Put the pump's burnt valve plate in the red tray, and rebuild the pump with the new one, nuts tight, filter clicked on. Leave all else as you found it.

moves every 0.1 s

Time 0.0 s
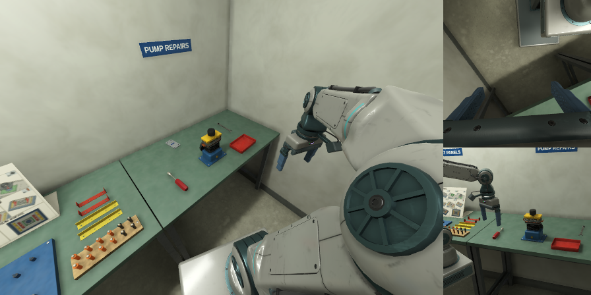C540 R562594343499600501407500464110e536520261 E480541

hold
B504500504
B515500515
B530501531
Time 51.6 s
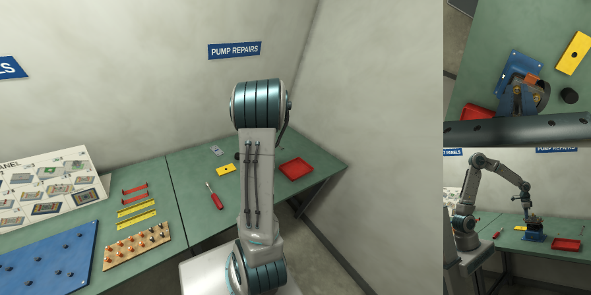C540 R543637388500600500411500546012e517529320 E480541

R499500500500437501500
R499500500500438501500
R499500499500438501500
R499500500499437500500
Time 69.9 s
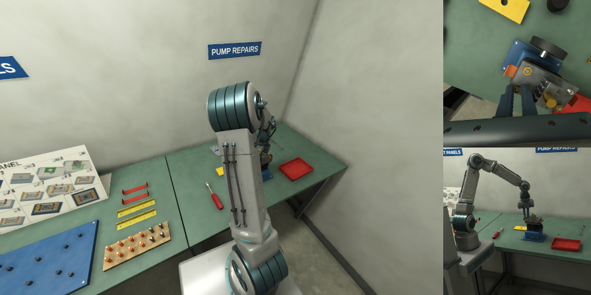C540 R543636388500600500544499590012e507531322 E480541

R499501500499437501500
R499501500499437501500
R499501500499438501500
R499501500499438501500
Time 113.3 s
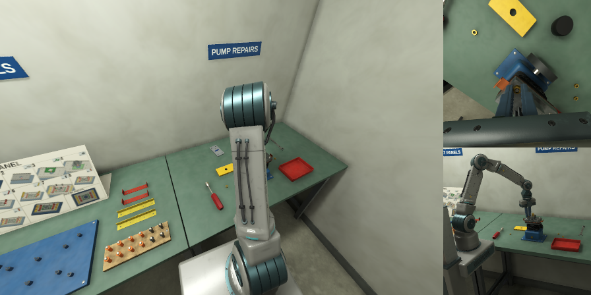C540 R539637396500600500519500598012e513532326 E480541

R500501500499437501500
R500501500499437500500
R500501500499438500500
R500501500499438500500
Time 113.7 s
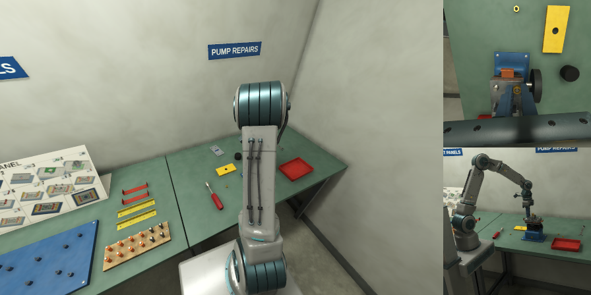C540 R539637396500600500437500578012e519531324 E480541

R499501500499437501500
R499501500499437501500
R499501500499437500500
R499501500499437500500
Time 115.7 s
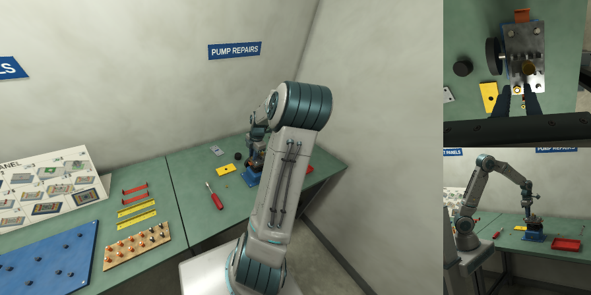C540 R539637395500600500537500407021e537530322 E480541

R500499500500555500500
R500499500500562500500
R500500500500563500500
R500500500500563499500
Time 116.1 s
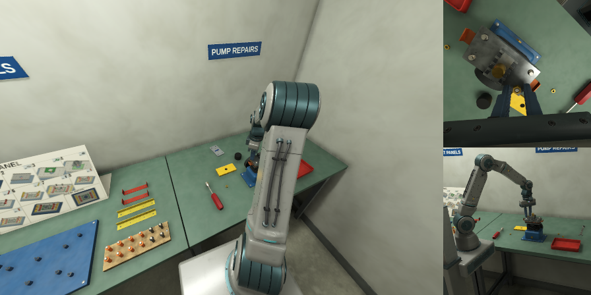C540 R539637396500600500454500411021e532530322 E480541

R500500500500563499500
R500500500501563499500
R500500500501563500500
R500500500500563500500
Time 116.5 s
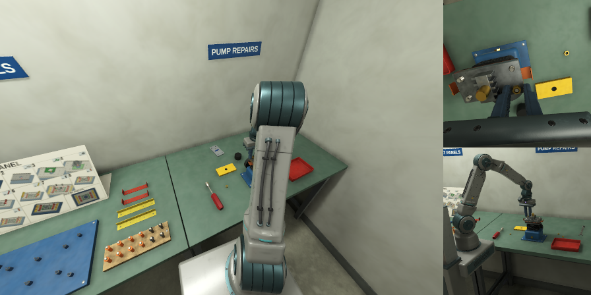C540 R539637396500600500402500479021e527530323 E480541

R500500500500563500500
R500500500500563500500
R500500500500562500500
R501500499500562499500
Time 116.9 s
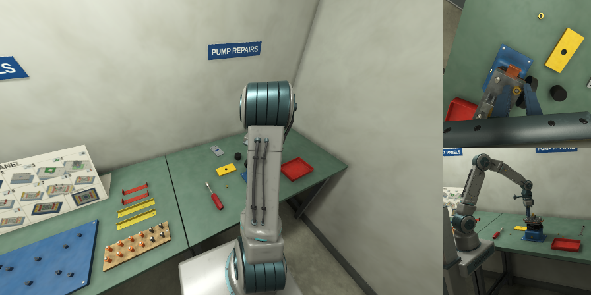C540 R539637396500600500421500561021e522531324 E480541

R500500500500563499500
R500500500501563499500
R500500500501563500500
R500500500501563500500
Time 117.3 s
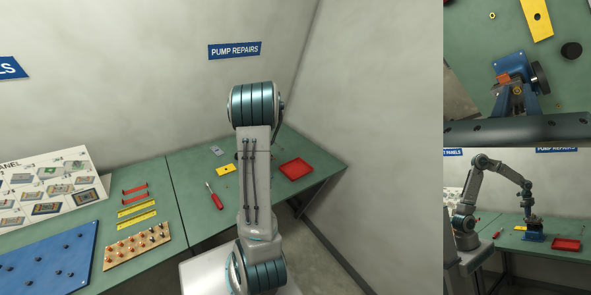C540 R539637396500600500496500600021e516531325 E480541

R500500500500563500500
R500500500500563499500e480506505
R500500500500563499500
R500499500501563499500
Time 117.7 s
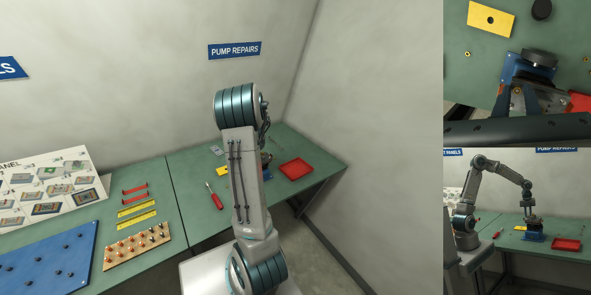C540 R539636396500600500575500567021e509533327 E480541

R500500500501562500500
R500500500501561500500
R500500500500547500500
R500500500500525500500
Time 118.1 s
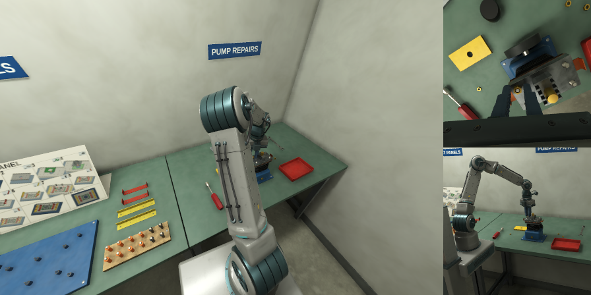C540 R539636396500600500600500499021e502536328 E480541

hold
hold
hold
R500500500500500500479
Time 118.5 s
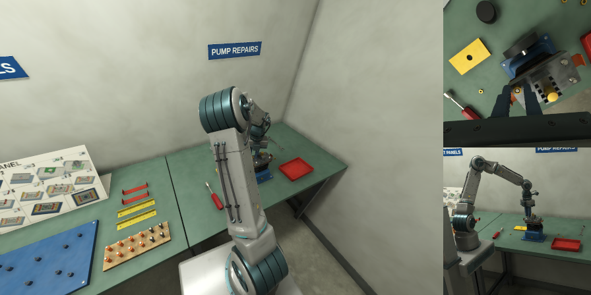C540 R539637396500600500600500497016e501536329 E480541

hold
hold
hold
R500500500500496500500
R500500500500475500500
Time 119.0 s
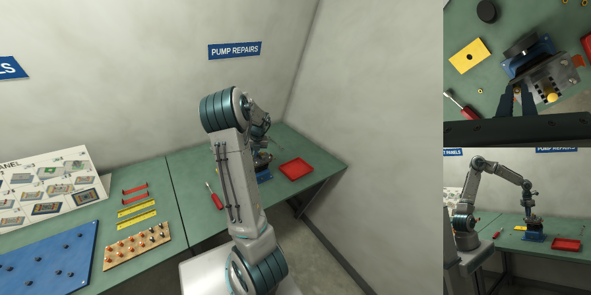C540 R539637396500600500600500501012e501536329 E480541

R500500500500453500500
R500500500499440500500
R500500500499438500500
R500500500499437500500
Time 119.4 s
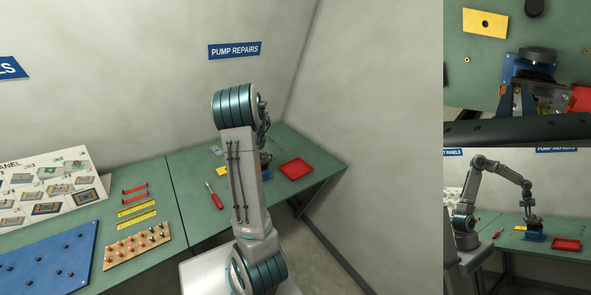C540 R539636396501600500568500574012e508534327 E480541

R500500500500437501500
R500500500499437501500
R500500500499437501500
R500500500499437501500
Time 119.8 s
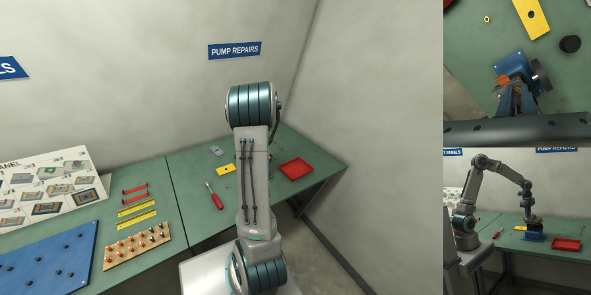C540 R539636396500600500486500599012e515532325 E480541

R500500500499437501500
R500500500499437500500
R500500500500437500500
R500500500500437501500
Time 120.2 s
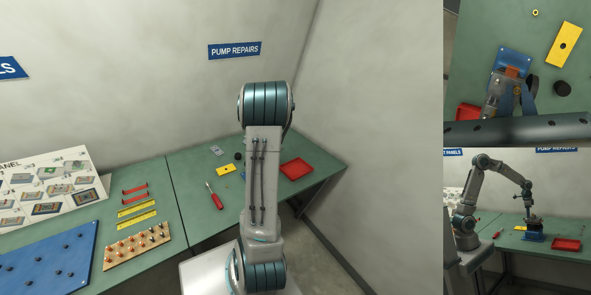C540 R539636396500600500415500553012e521531324 E480541

R500500500499437501500
R500500500499438500500
R499500500500438500500
R499500500500437500500
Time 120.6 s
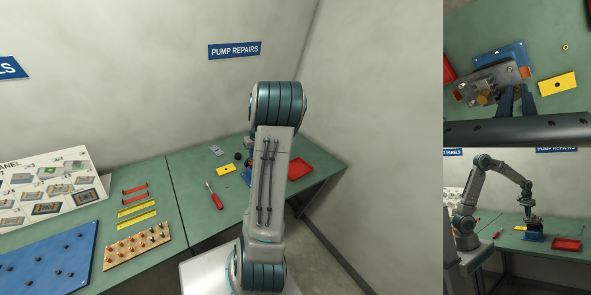C540 R539636395500600500405500469012e526530323 E480541

R499500500499437501500
R499500500499437501500
R499500500500437501500
R499500500500437501500
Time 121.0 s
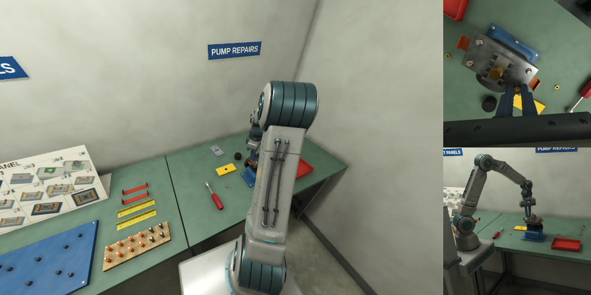C540 R539636395500600500463500407012e531530322 E480541

R499500500500437500500
R499500500500438500500
R499500500499443500500
R499500500499463501500
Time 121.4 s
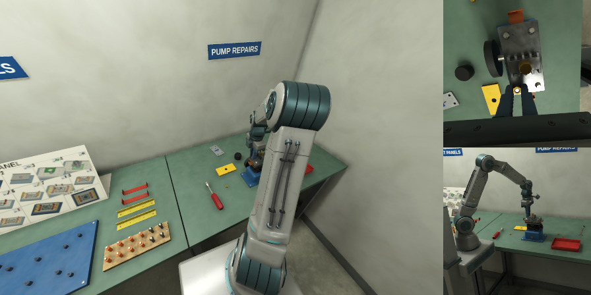C540 R539636396501600500542500409012e536530321 E480541

R499500500499485501510
R499500500500498500509
R500500500500504500500
R501500499500525500500
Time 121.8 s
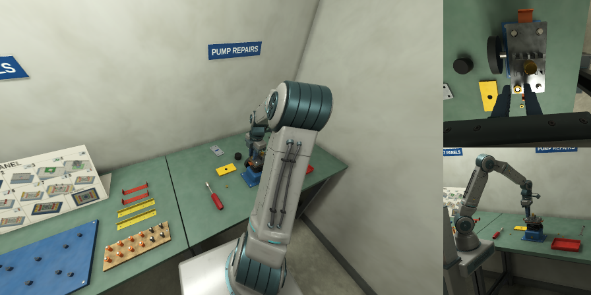C540 R539636396500600500544500410021e537530321 E480541

R501500500500547500500
R500500500500560500500
R500500500500563499500
R500500500500563499500
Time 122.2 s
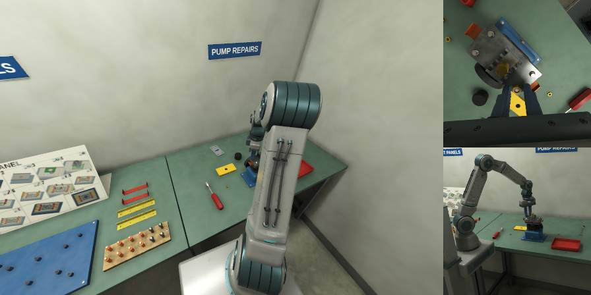C540 R539636395500600500464500407021e533530322 E480541

R500500500500563500500
R500500500501563500500
R501500500501563499500
R500500500500563499500
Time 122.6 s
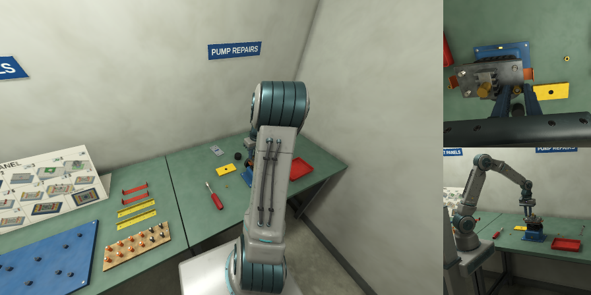C540 R539636396500600500405501468021e527530323 E480541

R499500500500563500500
R500500500500563500500
R500500500500562500500
R500500500500562500500
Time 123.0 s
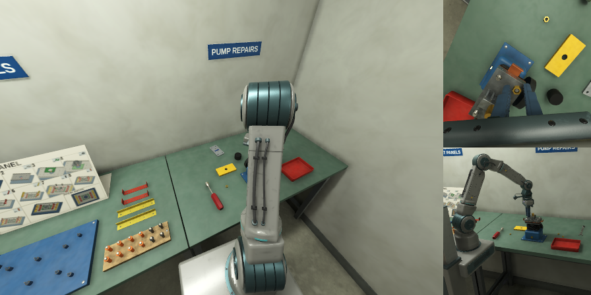C540 R539636396500600500415500552021e522530324 E480541

R500500500501563499500
R500500500501563499500
R500500500500563500500
R500500500500563500500
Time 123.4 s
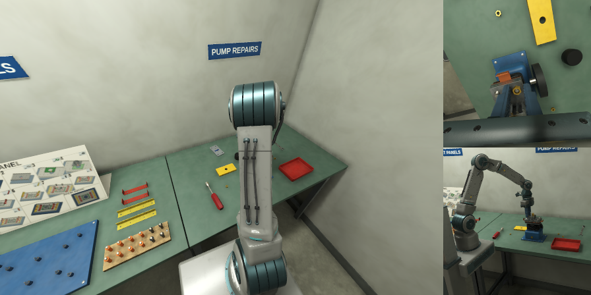C540 R539636396500600500486500599021e517531325 E480541

R501500500500561500500
R500500499501552499500
R500500500501540499500
R500500500500523500500
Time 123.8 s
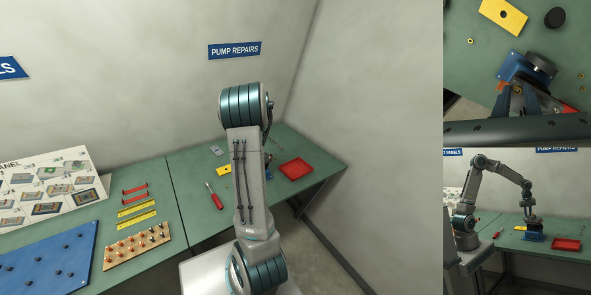C540 R539636396500600500550500587021e511532326 E480541

hold
R501500500500501500500
hold
hold
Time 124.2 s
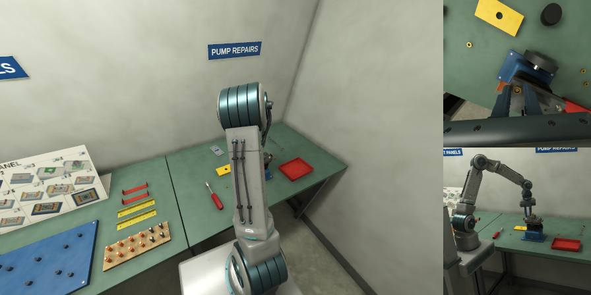C540 R539636396500600500553500585021e511533326 E480541

R500500500500500500479
hold
hold
hold
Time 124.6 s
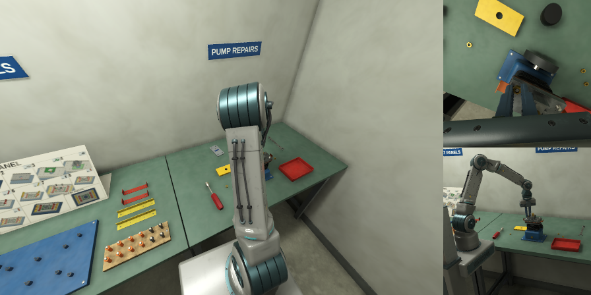C540 R539636396500600500553500585012e511533326 E480541

R500499500500487500500
R500500500500464500500
R500500500500445500500
R500500500499438501500
